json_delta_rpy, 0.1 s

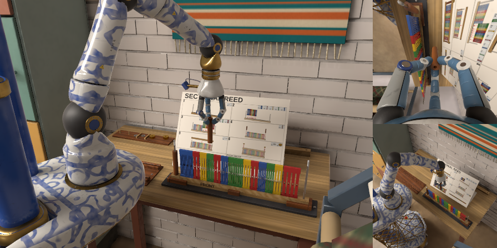R 469 -97 234, 0 2 -100, 98 -18 -1, 12, tips 0 -13 146, 13 7 146, -12 7 146. Base. Camera -341 -741 664, 67 63 -39, 67 -74 -3

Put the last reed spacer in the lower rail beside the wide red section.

{"arm": {"grip": 0.00}, "base": {"forward": 13.3, "left": -25.8, "turn_left": 0.0}}
